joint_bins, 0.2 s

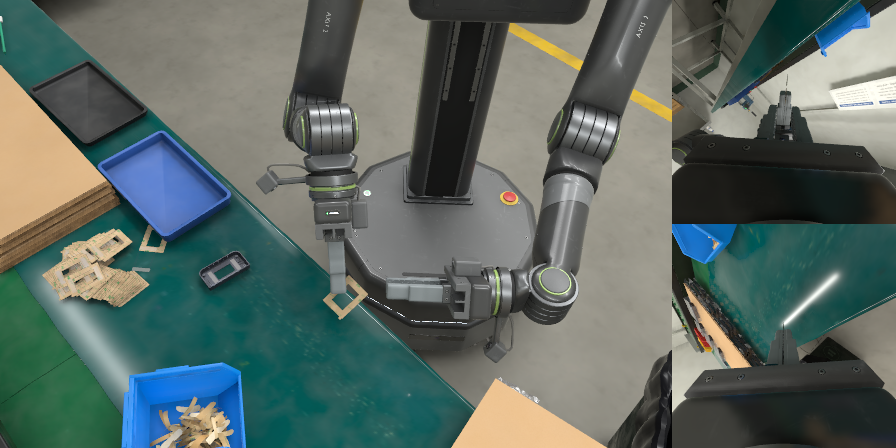R joints 18 12 116 14 -91 98, 577 -240 61, 66 9 -75, -75 -1 -66, 0. L joints 38 -13 50 83 -73 45, 578 -162 56, 0 -100 0, 74 0 67, 20. Torso joints 606. Camera 1075 -225 814, -62 -2 -78, -5 100 1

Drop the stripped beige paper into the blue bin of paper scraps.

137 138 117 133 127 115 7 118 135 150 127 119 140 47 128
